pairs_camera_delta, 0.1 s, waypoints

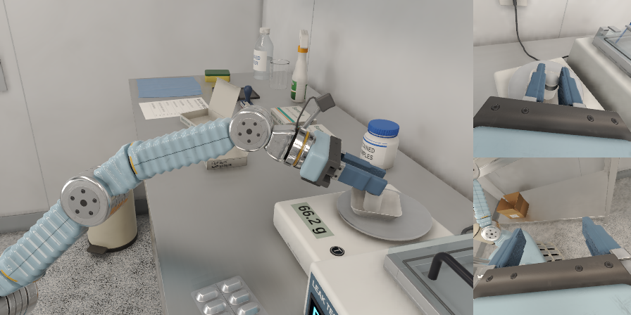R -455 356 215, 64 20 74, 51 62 -60, 94. L 230 38 679, 92 39 -5, -24 44 -86, 24. Camera 1363, 2 -89 -46

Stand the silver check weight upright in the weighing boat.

R: position x=+1 y=+0 z=+0 rotation rx=+0.0 ry=+0.0 rz=-0.1 | L: position x=+0 y=+0 z=+0 grip=-10
